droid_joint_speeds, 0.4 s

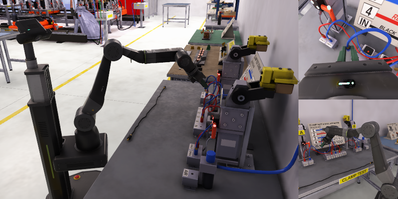R joints 0 32 56 10 51 -15, 753 -31 1024, 65 13 -75, 21 -98 0, 15. Torso joints 271. Base. Camera 249 -1301 1548, 13 90 -42, 99 -14 -1

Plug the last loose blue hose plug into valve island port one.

[0.03, 0.07, 0.29, 0.13, -0.45, -0.15, 1.00, 0.000, 0.000, 0.000, 0.000]
